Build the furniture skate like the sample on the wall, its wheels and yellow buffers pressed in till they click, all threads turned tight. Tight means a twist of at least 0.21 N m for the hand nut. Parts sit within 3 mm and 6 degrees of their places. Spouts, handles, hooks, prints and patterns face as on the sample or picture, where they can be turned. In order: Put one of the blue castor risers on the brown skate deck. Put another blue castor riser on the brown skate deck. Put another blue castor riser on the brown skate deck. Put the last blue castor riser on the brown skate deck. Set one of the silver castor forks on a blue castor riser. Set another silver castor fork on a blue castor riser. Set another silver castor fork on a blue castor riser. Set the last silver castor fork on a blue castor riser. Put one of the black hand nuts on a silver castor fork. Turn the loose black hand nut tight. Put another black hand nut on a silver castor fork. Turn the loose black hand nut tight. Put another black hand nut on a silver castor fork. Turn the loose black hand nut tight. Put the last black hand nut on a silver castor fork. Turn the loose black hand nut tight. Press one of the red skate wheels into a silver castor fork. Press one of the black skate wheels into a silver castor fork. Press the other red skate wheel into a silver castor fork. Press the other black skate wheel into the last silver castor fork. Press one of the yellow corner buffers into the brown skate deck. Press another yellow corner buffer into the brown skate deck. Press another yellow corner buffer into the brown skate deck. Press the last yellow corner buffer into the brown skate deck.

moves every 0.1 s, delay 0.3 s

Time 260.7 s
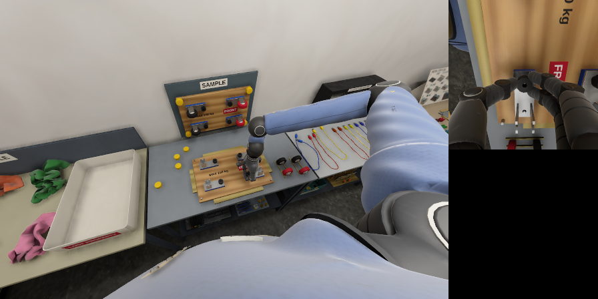C553 R537698354500600500485500599016t500480676i515518677m485519677e637574358

R500499499t500512496i500491497m500491497
R500500499t500504499i500497499m500497499
R500499499500498500500t500499500i500501500m500501500
R500498499500495500500t500498500i500502500m500502500
R500498499500484500500t500497500i500503500m500503500e500495500
R500497499500471499500t500497500i500503500m500503500
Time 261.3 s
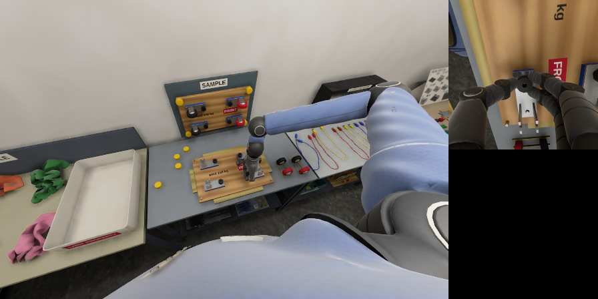C553 R537698355500600500488500599017t500479676i515518678m485519677e637575358

R500496499500461499500
R500496499500455500500t500499500e503495498
R500497499500452500500e503493499
R500497500500452499500
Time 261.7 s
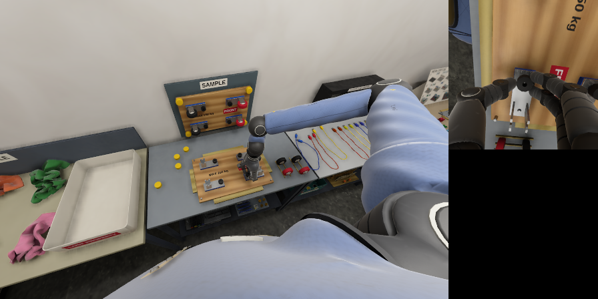C553 R537698354500600500458500591024t500476676i515522678m485522677e636573359

R500497500500452499500i500501500
R499497500500452500500m500501500e500493500
R499497499500452500500
R499497500500451499500
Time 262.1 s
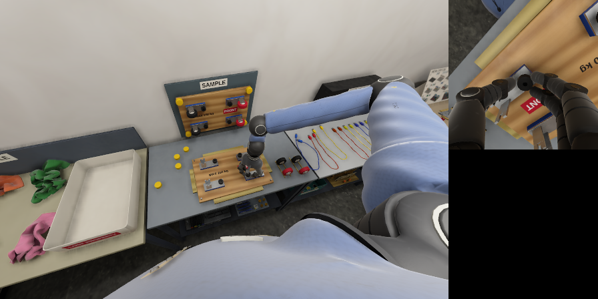C553 R537697355500600500409500541025t500475676i515523678m485523677e636571359

R499498499500451499500t500499500i500501500
R499498500500452499500e500495501
R499499500500452500500m500501500
R498499500500452500500t500499500e500493501
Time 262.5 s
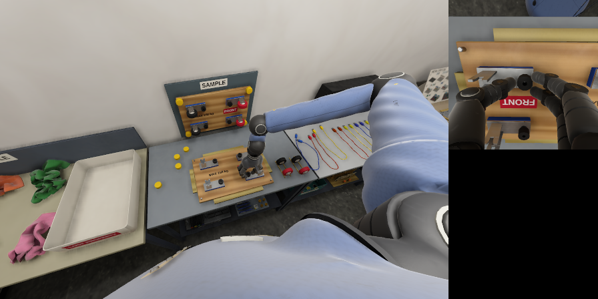C553 R537697355500600500405500469026t500475676i515524678m485524677e636568360

R498499499500452499500
R498498499500452499500
R499498499500452499500e499495501
R499498499500452500500
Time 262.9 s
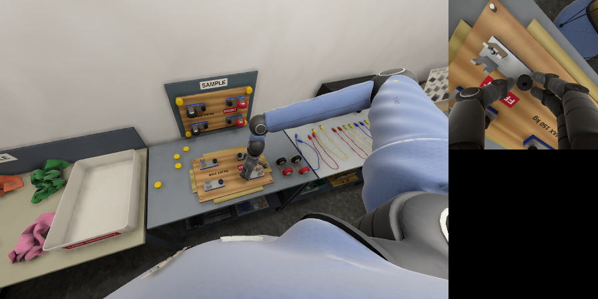C553 R537696356500600500449500414028t500474676i515525678m485525677e635566361

R498498499500452500500
R498499498500452499500e499495502
R498499498500451499500
R498499498500451500500e500495500
